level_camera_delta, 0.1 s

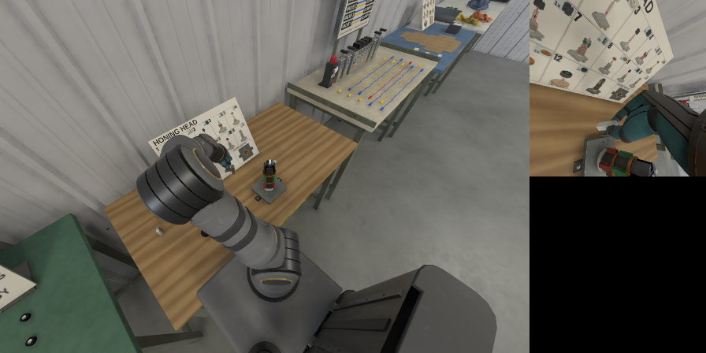R -136 591 494, 28 96 -9, -3 10 99, 0, tips 13 31 104, 13 49 106, 6 38 54. Base. Camera 761, 0 80 60, 100 0 0

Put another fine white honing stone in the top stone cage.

R504497496500500500501t501508498i501493497m500500500 B475500500
